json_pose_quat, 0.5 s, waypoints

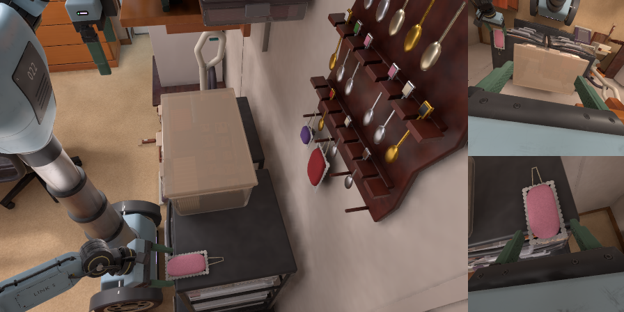R 327 -335 23, 72 -2 -70, -2 -100 1, 83. L 291 -31 520, 0 0 -100, 0 100 0, 110. Camera 454 -597 866, 12 59 -80, 99 -17 2
{"right": {"position": [0.327, -0.335, 0.023], "rotation": [0.008, 0.921, -0.009, 0.389], "gripper": 0.083}, "left": {"position": [0.291, -0.031, 0.520], "rotation": [0.000, -0.001, 1.000, -0.001], "gripper": 0.110}}

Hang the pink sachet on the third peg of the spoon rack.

{"right": {"position": [0.328, -0.334, 0.020], "rotation": [0.006, 0.922, -0.009, 0.386], "gripper": 0.051}}
